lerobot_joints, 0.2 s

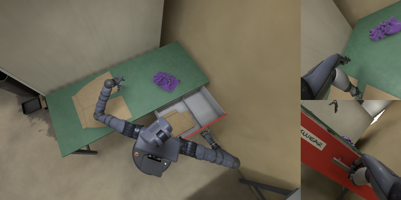R joints 4 85 -75 83 -143 -64 -164, 309 -427 724, 43 44 -78, 55 56 62, 0, tips 15 43 122, 21 51 124, 5 48 122, -13 49 121, -28 60 109. L joints 16 69 25 115 73 -101 15, 434 458 1078, 0 0 -100, -100 0 0, 96, tips 15 12 123, 21 -106 124, 4 -106 125, -13 -107 122, -28 -104 102. Torso joints 655. Base. Camera -65 38 2183, 37 10 -92, 30 -95 1
{"right_j1.pos": 3.8, "right_j2.pos": 84.8, "right_j3.pos": -75.0, "right_j4.pos": 83.2, "right_j5.pos": -143.0, "right_j6.pos": -64.2, "right_j7.pos": -164.0, "right_grip.pos": 0, "right_thumb_x.pos": 14.8, "right_thumb_y.pos": 43.0, "right_thumb_z.pos": 122.4, "right_index_x.pos": 20.6, "right_index_y.pos": 51.1, "right_index_z.pos": 124.2, "right_middle_x.pos": 5.2, "right_middle_y.pos": 48.2, "right_middle_z.pos": 122.3, "right_ring_x.pos": -12.5, "right_ring_y.pos": 49.3, "right_ring_z.pos": 121.4, "right_little_x.pos": -28.1, "right_little_y.pos": 60.0, "right_little_z.pos": 109.2, "left_j1.pos": 16.0, "left_j2.pos": 68.5, "left_j3.pos": 25.0, "left_j4.pos": 115.2, "left_j5.pos": 72.8, "left_j6.pos": -100.6, "left_j7.pos": 15.2, "left_grip.pos": 100, "left_thumb_x.pos": 15.0, "left_thumb_y.pos": 12.0, "left_thumb_z.pos": 123.1, "left_index_x.pos": 21.1, "left_index_y.pos": -105.7, "left_index_z.pos": 124.2, "left_middle_x.pos": 4.0, "left_middle_y.pos": -106.2, "left_middle_z.pos": 125.3, "left_ring_x.pos": -12.5, "left_ring_y.pos": -106.9, "left_ring_z.pos": 121.5, "left_little_x.pos": -28.1, "left_little_y.pos": -104.4, "left_little_z.pos": 102.2, "t1.pos": 654.7, "forward.pos": 0.0, "left.pos": 0.0, "turn_left.pos": 0.0}

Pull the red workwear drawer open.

{"right_j1.pos": 2.9, "right_j2.pos": 86.0, "right_j3.pos": -75.5, "right_j4.pos": 83.8, "right_j5.pos": -142.0, "right_j6.pos": -65.1, "right_j7.pos": -164.9, "right_grip.pos": 0, "right_thumb_x.pos": 21.0, "right_thumb_y.pos": 79.7, "right_thumb_z.pos": 99.5, "right_index_x.pos": 19.1, "right_index_y.pos": 30.6, "right_index_z.pos": 112.8, "right_middle_x.pos": 5.1, "right_middle_y.pos": 43.7, "right_middle_z.pos": 119.8, "right_ring_x.pos": -11.4, "right_ring_y.pos": 43.8, "right_ring_z.pos": 118.5, "right_little_x.pos": -26.7, "right_little_y.pos": 57.1, "right_little_z.pos": 108.4, "left_j1.pos": 15.6, "left_j2.pos": 68.2, "left_j3.pos": 25.8, "left_j4.pos": 115.2, "left_j5.pos": 72.6, "left_j6.pos": -100.8, "left_j7.pos": 14.9, "left_grip.pos": 100, "left_thumb_x.pos": 15.0, "left_thumb_y.pos": 12.0, "left_thumb_z.pos": 123.1, "left_index_x.pos": 21.1, "left_index_y.pos": -105.7, "left_index_z.pos": 124.2, "left_middle_x.pos": 4.0, "left_middle_y.pos": -106.2, "left_middle_z.pos": 125.3, "left_ring_x.pos": -12.5, "left_ring_y.pos": -106.9, "left_ring_z.pos": 121.5, "left_little_x.pos": -28.1, "left_little_y.pos": -104.4, "left_little_z.pos": 102.2, "t1.pos": 655.1, "forward.pos": -0.1, "left.pos": 0.0, "turn_left.pos": 0.0}
